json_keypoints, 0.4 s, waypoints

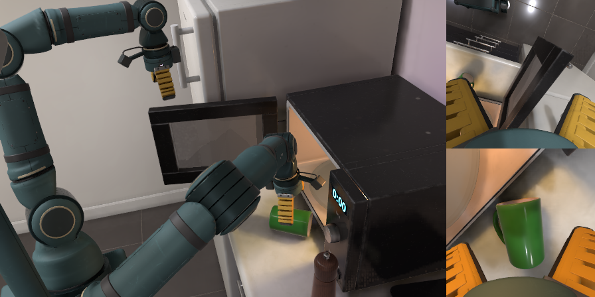R 626 98 91, 17 -4 -98, -66 -74 -8, 87. L 388 371 376, 0 0 -100, 0 100 0, 87. Camera 252 -584 803, 23 80 -55, 94 -34 -9
{"right": {"points": [605.4, 102.6, 209.3, 661.2, 137.5, 95.6, 589.9, 58.0, 86.7]}, "left": {"points": [387.6, 370.9, 495.8, 387.5, 424.4, 375.8, 387.6, 317.4, 375.8]}}

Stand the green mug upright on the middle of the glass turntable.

{"right": {"points": [613.1, 96.7, 196.7, 664.0, 136.3, 82.2, 593.1, 56.4, 73.3]}, "left": {"points": [387.5, 370.9, 495.8, 387.5, 424.4, 375.8, 387.5, 317.4, 375.8]}}
